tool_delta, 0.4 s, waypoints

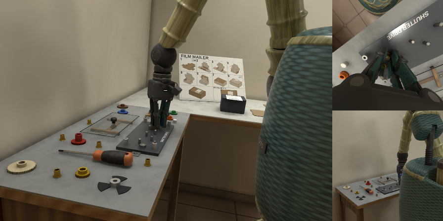R -4 257 834, 1 100 0, -86 0 -51, 14. Base. Camera 293, 2 25 97, 100 -9 0

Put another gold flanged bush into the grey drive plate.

R490517450499499499516
